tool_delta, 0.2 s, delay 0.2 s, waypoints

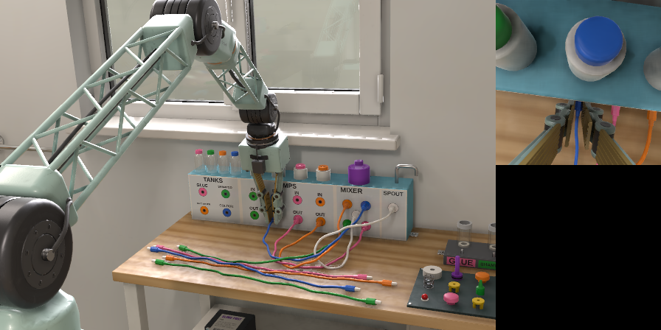R 31 708 1808, 7 98 18, 92 0 -39, 13. Camera 761, -2 29 96, 100 6 0

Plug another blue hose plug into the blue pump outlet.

R497499498499499500510
